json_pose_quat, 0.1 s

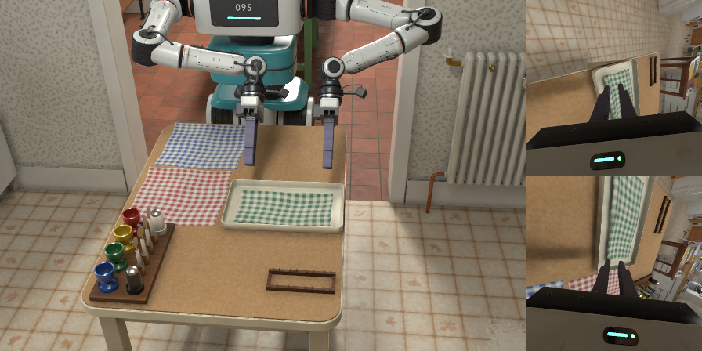R 509 62 89, 67 1 -74, 74 1 67, 19. L 505 273 88, 67 1 -74, 74 1 67, 20. Base. Camera 1868 350 1017, -80 -15 -58, -15 99 -5
{"right": {"position": [0.509, 0.062, 0.089], "rotation": [0.251, 0.655, 0.666, 0.254], "gripper": 0.019}, "left": {"position": [0.505, 0.273, 0.088], "rotation": [0.254, 0.653, 0.665, 0.257], "gripper": 0.020}, "base": [0.000, 0.000, 0.000]}

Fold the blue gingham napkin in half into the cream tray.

{"right": {"position": [0.499, 0.049, 0.087], "rotation": [0.241, 0.658, 0.670, 0.244], "gripper": 0.022}, "left": {"position": [0.495, 0.260, 0.086], "rotation": [0.240, 0.658, 0.670, 0.244]}}
